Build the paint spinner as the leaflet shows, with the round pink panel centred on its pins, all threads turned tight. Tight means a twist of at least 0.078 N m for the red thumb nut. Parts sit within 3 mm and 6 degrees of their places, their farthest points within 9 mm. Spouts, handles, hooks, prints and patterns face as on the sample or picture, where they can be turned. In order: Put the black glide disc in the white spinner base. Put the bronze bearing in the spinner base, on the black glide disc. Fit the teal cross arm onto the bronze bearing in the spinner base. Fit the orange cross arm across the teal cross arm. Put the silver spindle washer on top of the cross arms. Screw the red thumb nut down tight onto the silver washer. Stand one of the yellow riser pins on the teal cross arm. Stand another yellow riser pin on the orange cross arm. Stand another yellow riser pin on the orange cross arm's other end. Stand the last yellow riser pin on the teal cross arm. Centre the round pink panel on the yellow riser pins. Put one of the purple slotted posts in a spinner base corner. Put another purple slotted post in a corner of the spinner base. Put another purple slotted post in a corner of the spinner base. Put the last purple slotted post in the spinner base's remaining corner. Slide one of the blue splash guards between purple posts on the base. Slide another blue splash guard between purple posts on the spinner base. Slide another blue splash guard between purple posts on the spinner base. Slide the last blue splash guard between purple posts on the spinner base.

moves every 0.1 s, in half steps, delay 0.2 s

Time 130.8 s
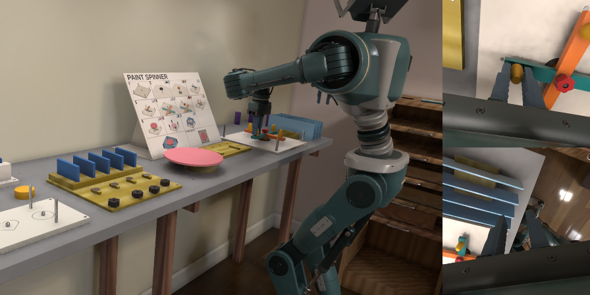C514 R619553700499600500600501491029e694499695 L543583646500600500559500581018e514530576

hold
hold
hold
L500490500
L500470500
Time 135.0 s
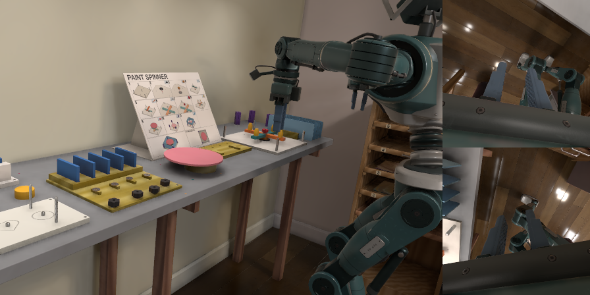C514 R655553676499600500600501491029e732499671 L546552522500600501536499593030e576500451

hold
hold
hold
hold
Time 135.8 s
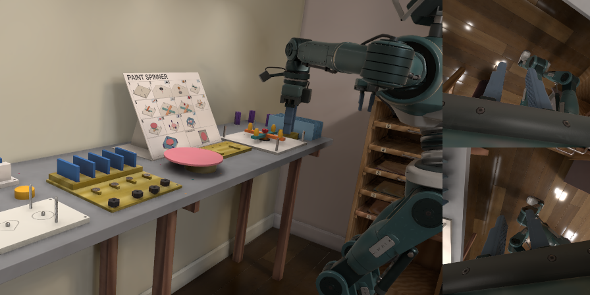C514 R658553674499600500600501491029e733499670 L548553521500600501536499593030e577500450

L508502533525496503500
L509504545533494504500
L510502551536492502500
L510500551538490502500
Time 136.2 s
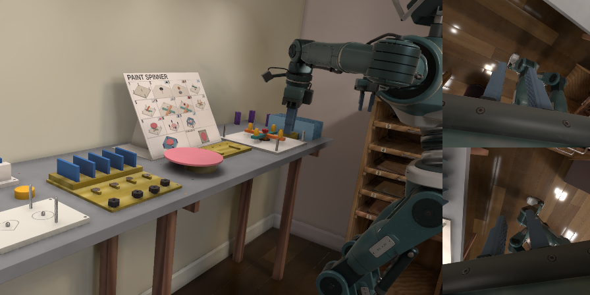C514 R658553674499600500600501491029e733499670 L550553528498598518534484593030e581498448

L505500548536488500500
L503500548536488498500
L499498546536488498500
L497498545536486498500
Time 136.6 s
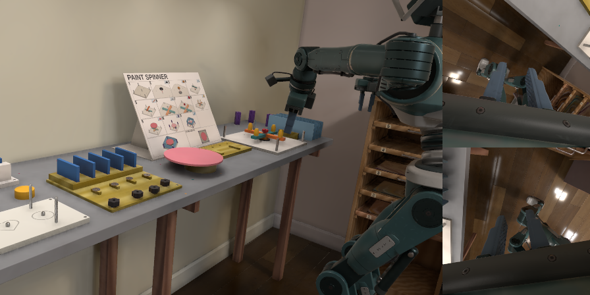C514 R658553674499600500600501491029e733499670 L552553539496590544526459587030e586497446

L495498541534486498500
L490498539534484496500
L486500536534482496500
L482502532534482496500
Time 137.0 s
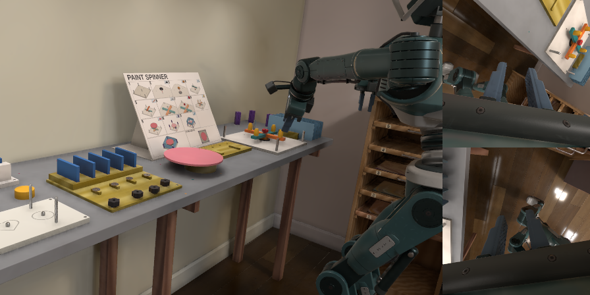C514 R658553674499600500600501491029e733499670 L550553548491576565515437576030e588497445

L477502529532480496500
L473504525532480494500
L468508520530478495500
L463512514528476497500
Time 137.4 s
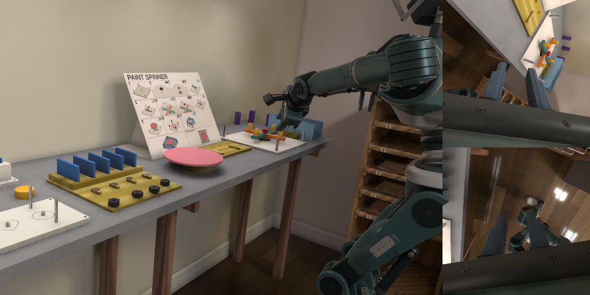C514 R658553674499600500600501491029e733499670 L546553554483558580502420559030e586498446

L467514510524480497500
Re500500502 L468514506520482498500e492526503
Re500500502 L470514501518482498500e500538500
Re500500502 L472516497516482498500e506542497
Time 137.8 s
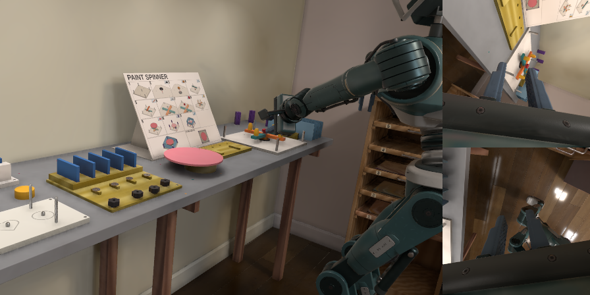C514 R658554674499600499600501491029e733499670 L538556557472544585492410544030e583501447

L473518495514484498500e506540499
Re498500502 L471520493512484499500
L469526491514482498500e487514508
L456532483518476500500e462490520
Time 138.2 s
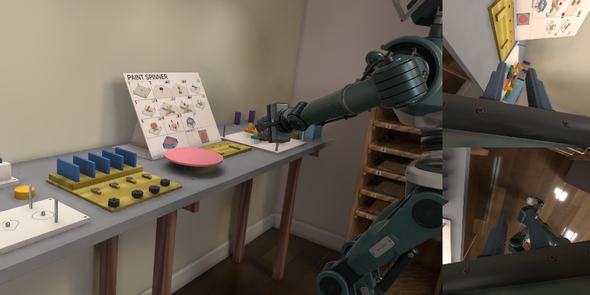C514 R658554674499600499600501491029e733499670 L532560556461535585486406532030e583510447

L449546474518472500500e445482530
L444550464519468504500
L440554454517466506500
Re500500502 L440554447513466511500e445514547
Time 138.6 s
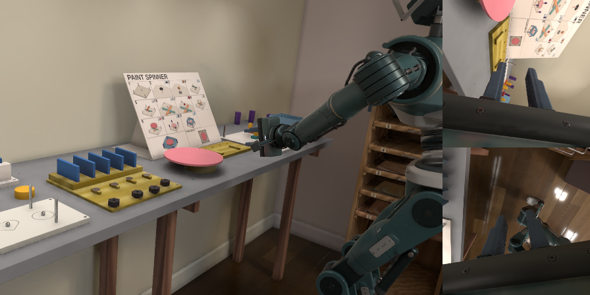C514 R658553674499600500600501491029e733499670 L521569551444523580482403515030e572507454

Re500500502 L443552440512468515500e458530541
L446550432508470519500e470540536
L452540433506474521500e479540529
L466528448504482520500e490538519
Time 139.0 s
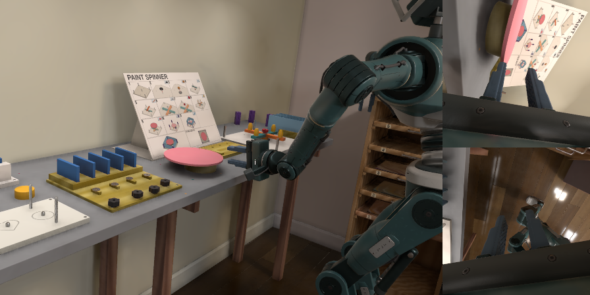C514 R658553674499600500600501491029e733498670 L508581538425509566490401503030e562512463

L480514466502488514500e499526508
L492504483e500508502
hold
hold
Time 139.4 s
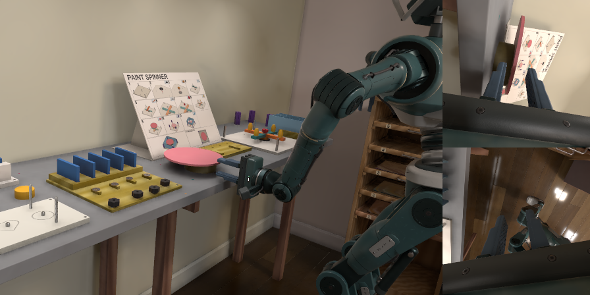C514 R658553674499600500600501491029e733498670 L503585530419500559500400500030e561518466

hold
L489502509
L478504519
L470502523
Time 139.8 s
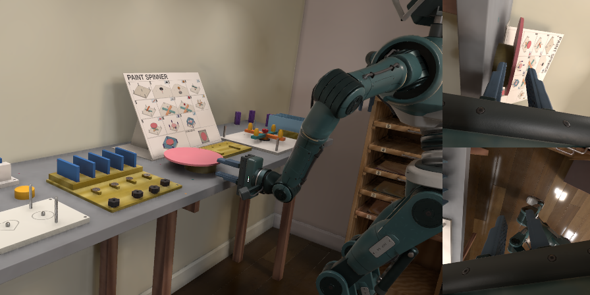C514 R658553674499600500600501491029e733498670 L502585531419500558500400500030e561518466

L468500524
L472500521
L476500517
L485500510
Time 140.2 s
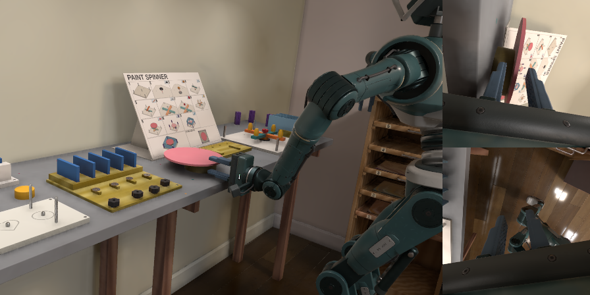C514 R658553674499600500600501491029e733498670 L496585536419500559500400500030e558520470

hold
hold
hold
L502500500500500500470
hold
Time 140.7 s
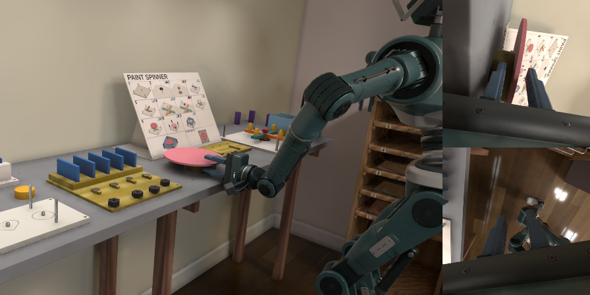C514 R658553674499600500600501491029e733498670 L494585537419500559500400500030e558520471

hold
hold
hold
hold
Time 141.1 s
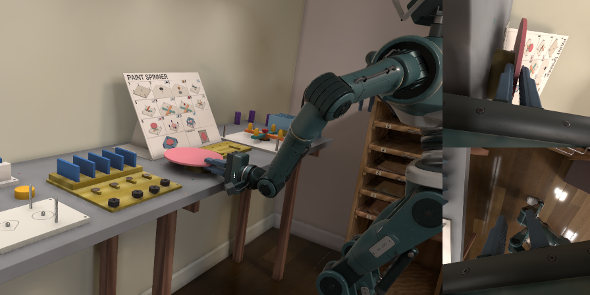C514 R658553674499600500600501491029e733498670 L494585537419500559500400500005e558520470

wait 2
L500488502
L505474507
L520464532
L537462560
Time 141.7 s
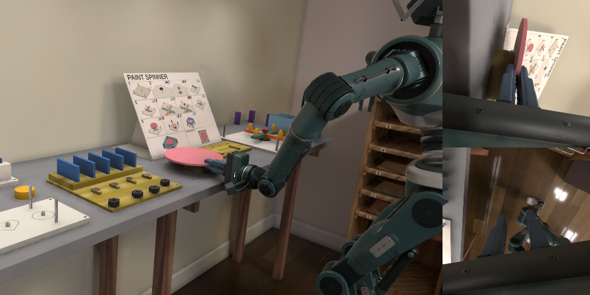C514 R658553674499600500600501491029e733498670 L495583537419500558500400500005e559519469

L547470579
L552478585e481512528
L554484586e476518539
L554486588e475524547
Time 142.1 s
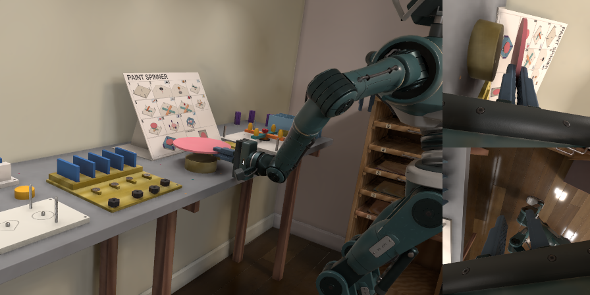C514 R658553674499600500600501491029e733498670 L503576551419500558500400500005e557519471

L555488590e476530553
L555488590e477532561
L556492588e479534567
L556492588e484540572
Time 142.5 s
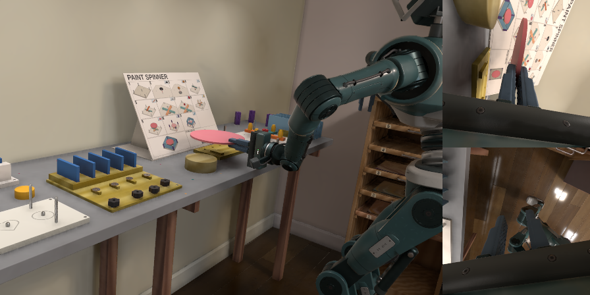C514 R658553674499600500600501491029e733498670 L515574570419500558500400500005e552525483

L554494588e487540576
L554494588e491538582
L557494590e496536587
L557496590e504538588
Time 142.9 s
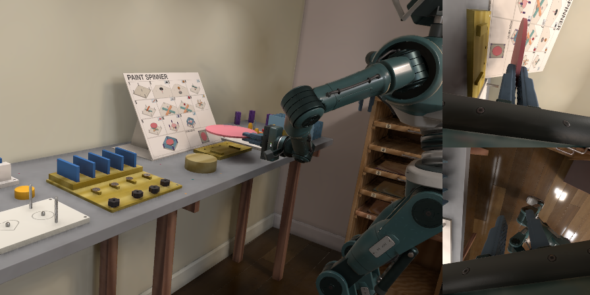C514 R658554674499600500600501491029e733498670 L527572590419500558500400500005e548534500

L554496588e510536589
L554498586e516534589
L556498588502502500500e522532590
L557498590e529528591
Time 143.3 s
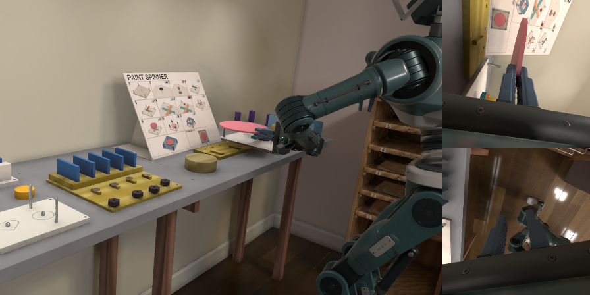C514 R658553674499600500600501491029e733498670 L540571609419500558500400500005e551542519

L554500588e535524591
L556502588e542522588
L556502586e548520585
L552504583e551516579
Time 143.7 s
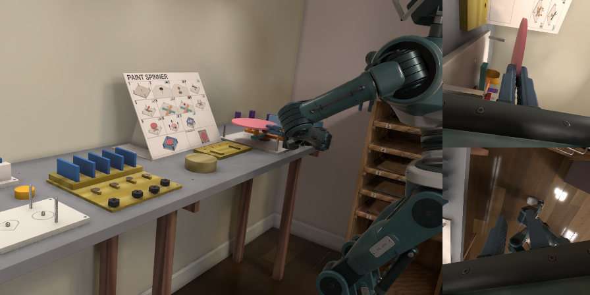C514 R658553674499600500600501491029e733498670 L552571629419500559500400500005e558547539

L542506566e545512561
L527508543e533508541
L512506521
hold
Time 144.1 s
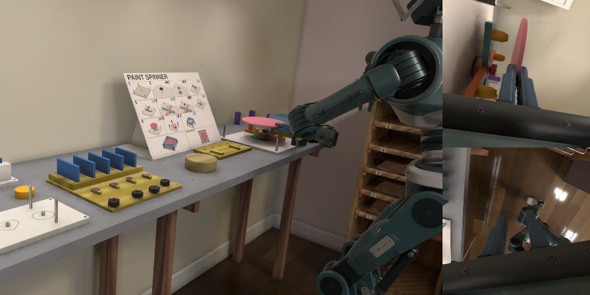C514 R658553674499600500600501491029e733498670 L562572645419500559500400500005e568550553

hold
hold
hold
hold
